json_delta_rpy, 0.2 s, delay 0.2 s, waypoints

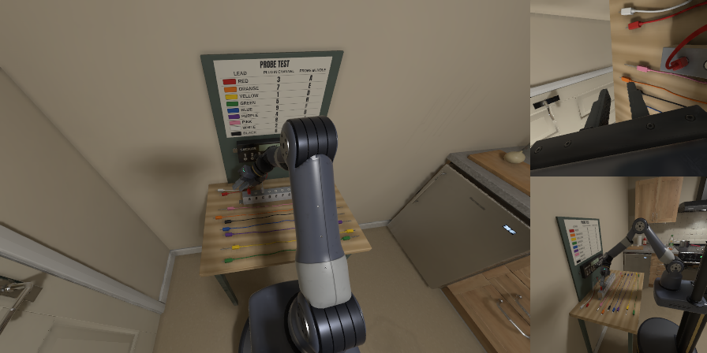R 557 189 1015, 2 69 -72, 27 -70 -66, 28. Base. Head -8 45. Camera 22 142 1609, 70 -10 -71, -14 -99 0

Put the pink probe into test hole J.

{"arm": {"position": {"x": -0.2, "y": 35.8, "z": -44.4}, "rotation": {"roll": -23.2, "pitch": -17.9, "yaw": 44.5}}, "base": {"forward": -0.2, "left": -0.3, "turn_left": 0.0}, "head": {"pan": 0.1, "tilt": 0.1}}
